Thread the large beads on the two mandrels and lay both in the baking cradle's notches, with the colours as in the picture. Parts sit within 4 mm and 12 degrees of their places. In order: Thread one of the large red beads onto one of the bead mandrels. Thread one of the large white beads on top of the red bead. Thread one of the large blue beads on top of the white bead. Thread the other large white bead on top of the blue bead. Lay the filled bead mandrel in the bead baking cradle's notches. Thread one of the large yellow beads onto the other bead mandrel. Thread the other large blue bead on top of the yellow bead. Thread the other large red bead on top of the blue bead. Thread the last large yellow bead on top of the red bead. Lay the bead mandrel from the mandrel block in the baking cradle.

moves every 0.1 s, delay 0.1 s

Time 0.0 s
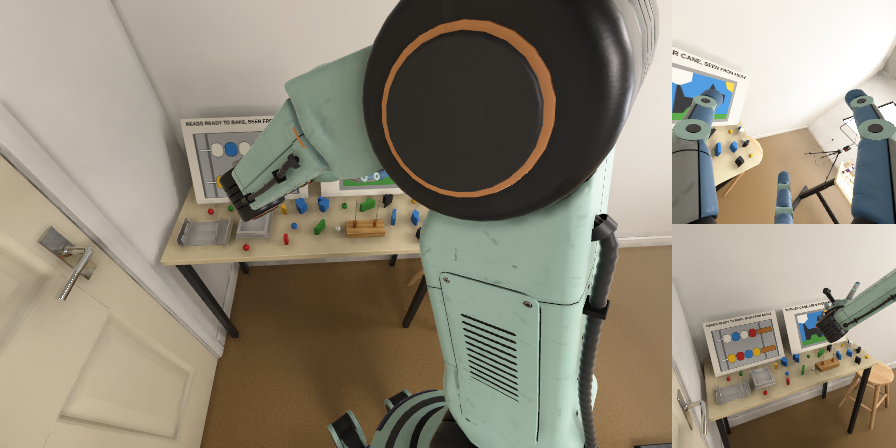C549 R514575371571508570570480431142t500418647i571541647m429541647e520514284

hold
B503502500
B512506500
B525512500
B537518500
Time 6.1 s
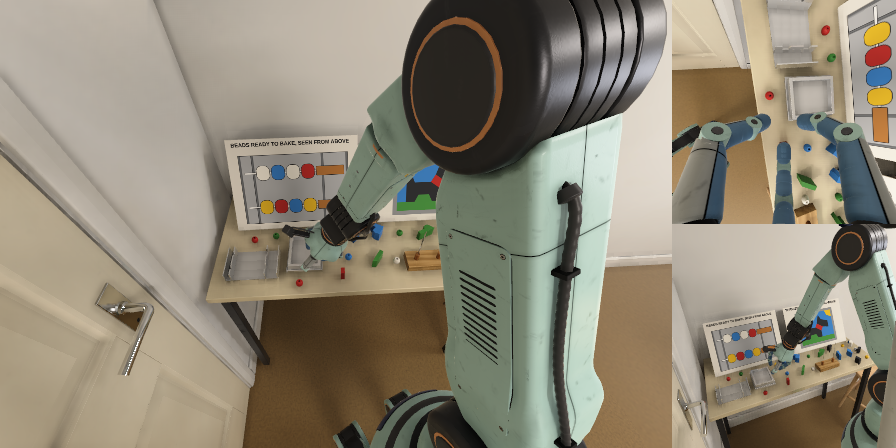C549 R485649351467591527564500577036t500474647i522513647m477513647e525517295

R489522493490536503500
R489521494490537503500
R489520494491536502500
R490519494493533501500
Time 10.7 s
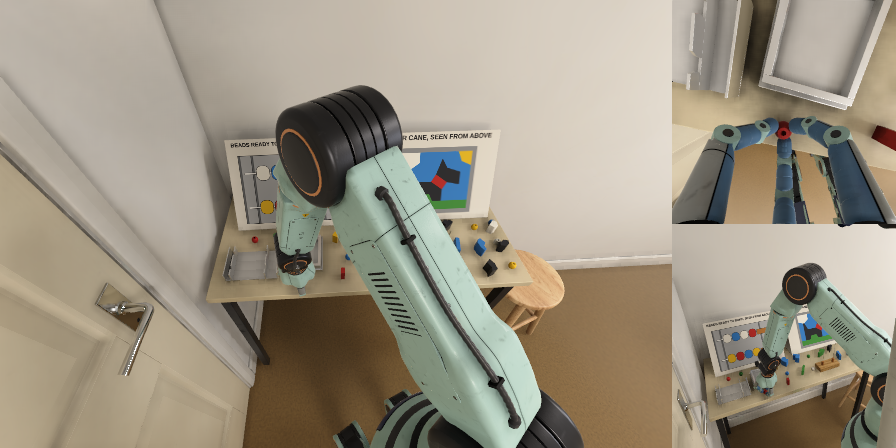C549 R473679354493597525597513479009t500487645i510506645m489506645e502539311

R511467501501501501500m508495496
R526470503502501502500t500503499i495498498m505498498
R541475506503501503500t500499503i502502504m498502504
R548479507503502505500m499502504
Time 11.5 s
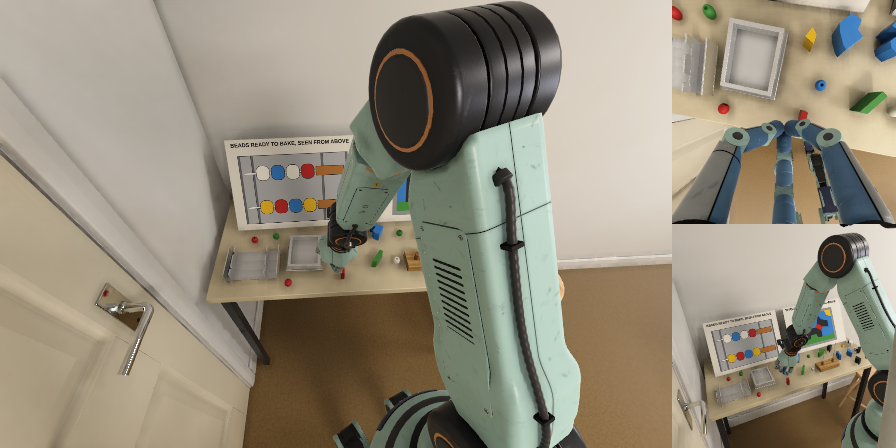C549 R498659357486594531594522474000t500492647i507504647m493504648e522522303

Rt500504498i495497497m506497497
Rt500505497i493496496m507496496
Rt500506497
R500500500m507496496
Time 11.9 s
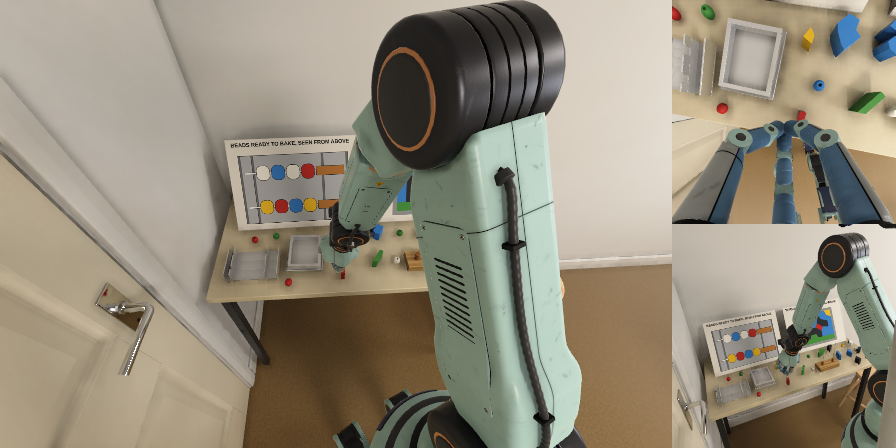C549 R498659358486594531594522475000t500493647i507504647m494504648e523522303

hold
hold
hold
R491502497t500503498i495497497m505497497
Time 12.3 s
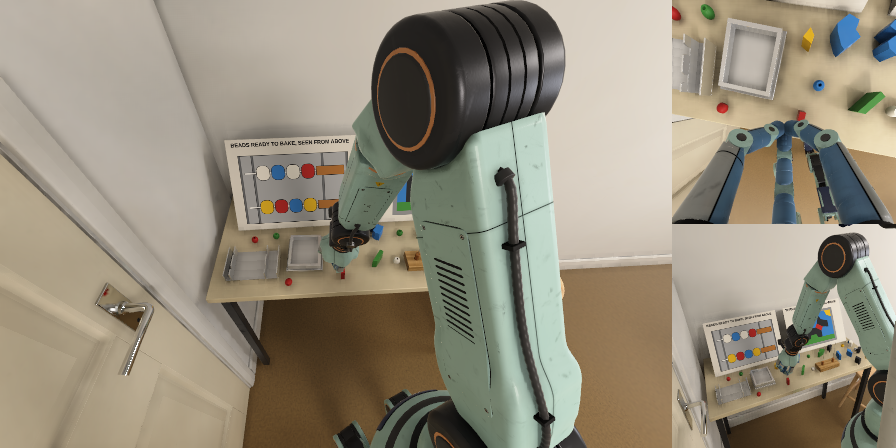C549 R498659358486594531594522475000t500493647i507504647m494504648e523522303

R482505493499499499500t500494500i504502499m496502499
R473508490499499497500t500486499i513507499m487508499
R466510488498499497500t500482500i516509499m484510499
R462511487498499497500t500486500i513508500m487508500
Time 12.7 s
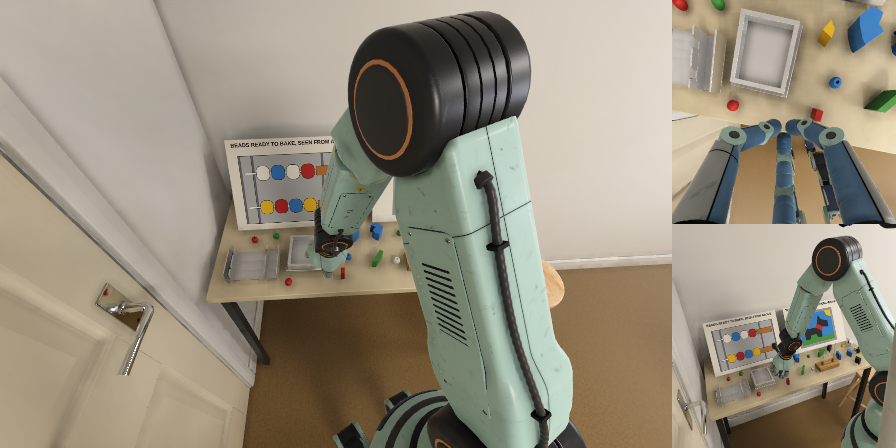C549 R487662354489595529595519475020t500481647i515509646m485509647e516525303

R461511486497500497500m492504500
R464510487498500497500
R470509489498500498500
R477506492
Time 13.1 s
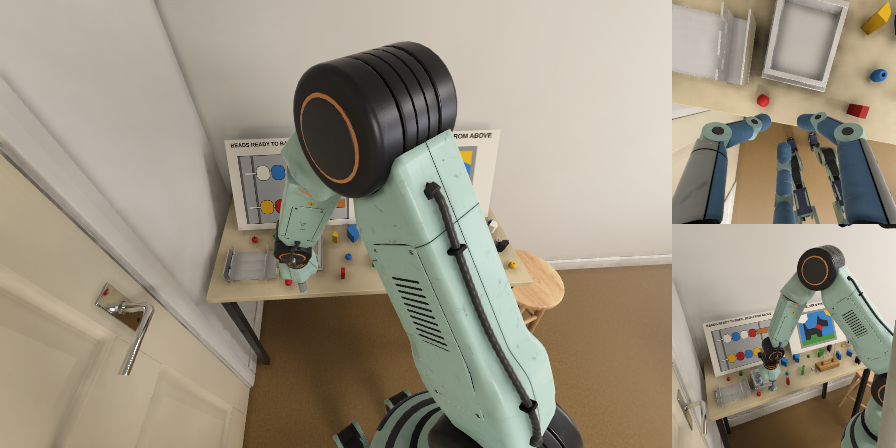C549 R472667348493596526596514475036t500474647i522513646m478513647e506530303

R484505494499500500500
R492506497
R497506499
R500505500500500500500
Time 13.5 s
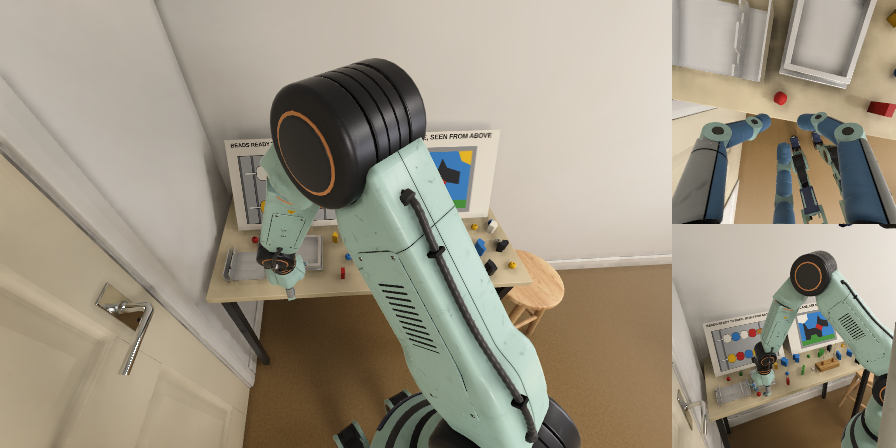C549 R468669346494597525596513475036t500474647i522513646m477513647e502532303

hold
R500502500
R500501500
hold
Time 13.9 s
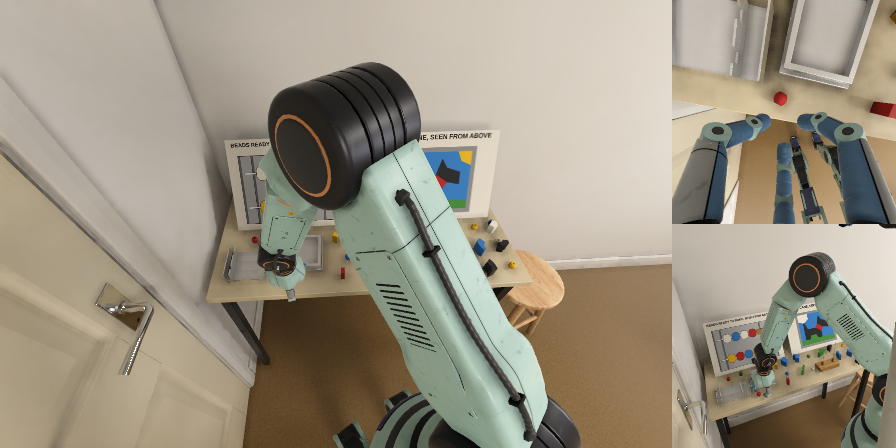C549 R468670346494597525596513474036t500474647i522513646m477513647e502533304

hold
R500500500502500497500
R499500501504501494500
R497500502507501492500
R497501502510500491500
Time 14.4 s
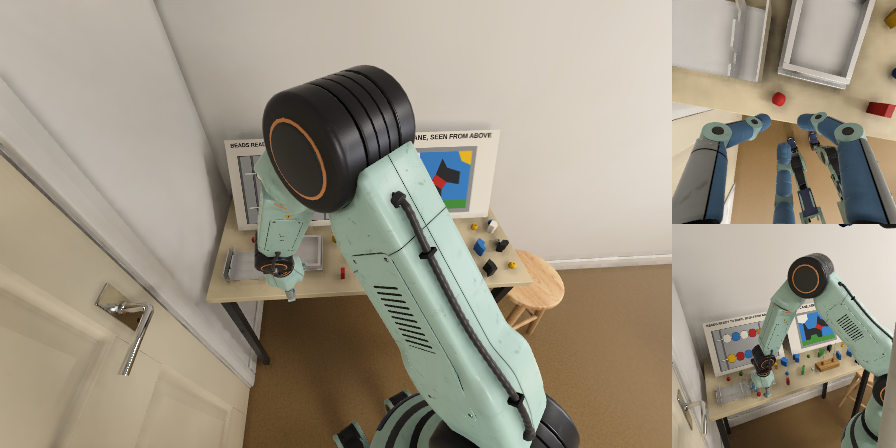C549 R468670347499596529596508474036t500474647i522513646m477513647e499534303

R497501502512500491500
R497501502513500492500
R497501502513499494500
R498501502512499496500
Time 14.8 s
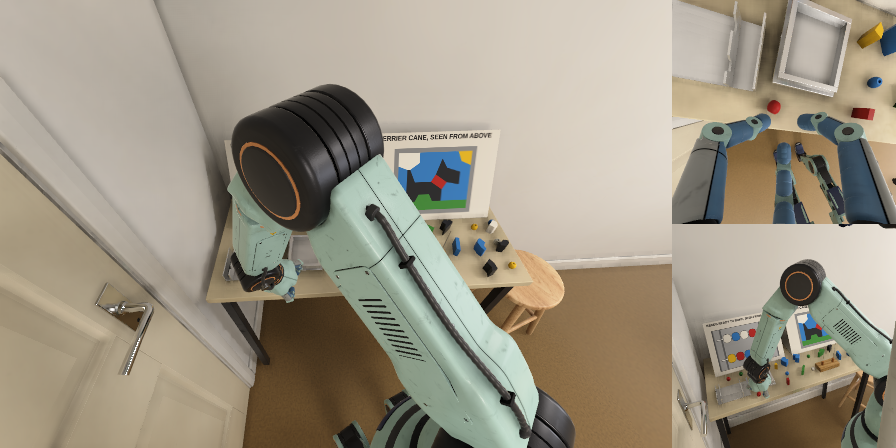C549 R467671348511589545597501475036t500474647i522513646m477513647e492538300

R499501501509499497500
R499501500506499498500
R499501500
R500500500501500500500
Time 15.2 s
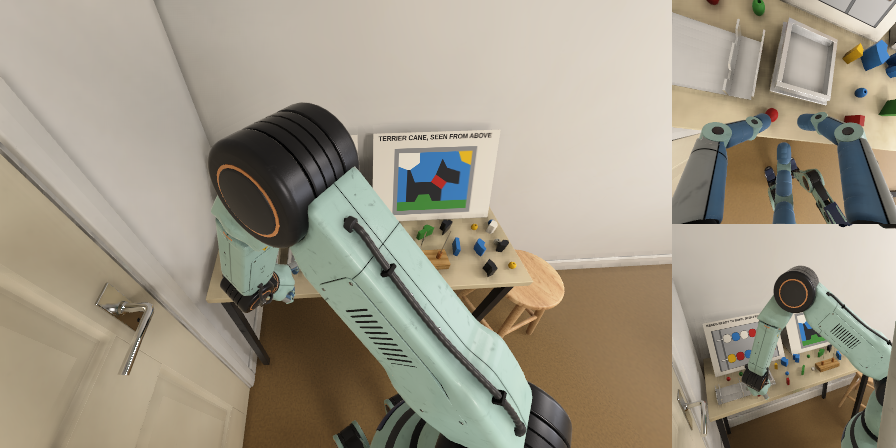C549 R466671349514582555597500476036t500474647i522513646m477513647e489540299

hold
R500500500
Rt500496500i498498501m503499501
hold
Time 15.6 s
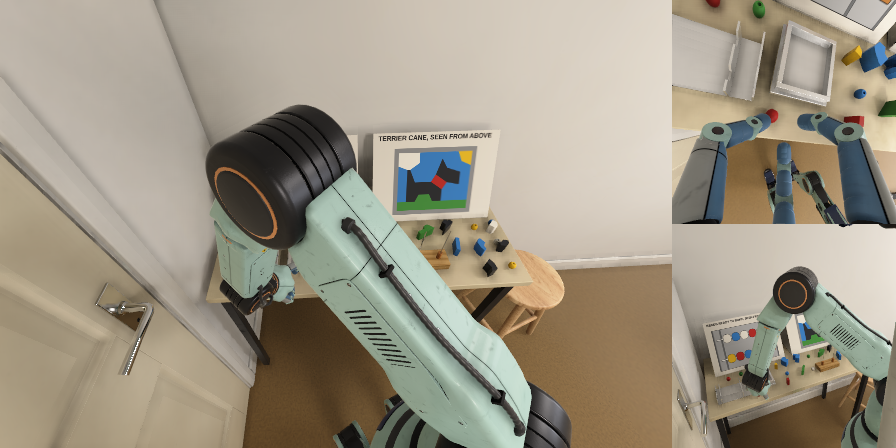C549 R466671349513582556597500476036t500473647i522513647m478513647e488540299

Rt500496500
Rt500495500i497499501m502498501
Rt500495500i497499501m502498501
Rt500495500m502498501
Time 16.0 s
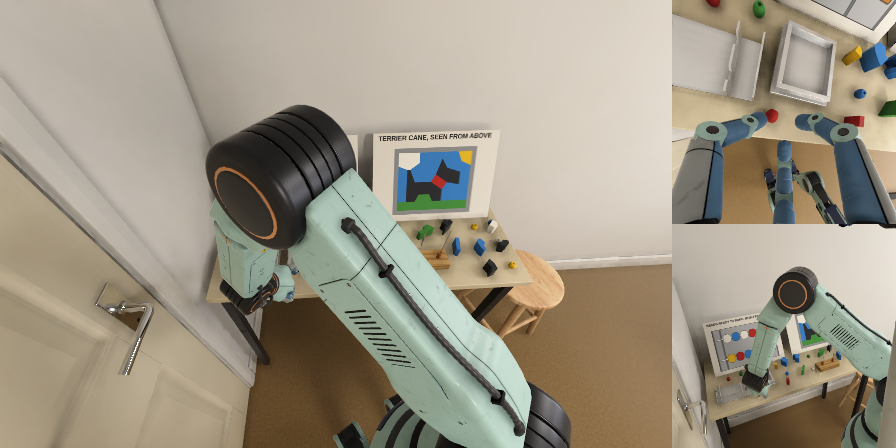C549 R466671349513582556597500476036t500467647i520511648m480511648e488540299

Rt500495499i497498500m503498500
Rt500497500i497498500m504498500
Rt500498500i497498500m504498499
Ri496498499m504498499
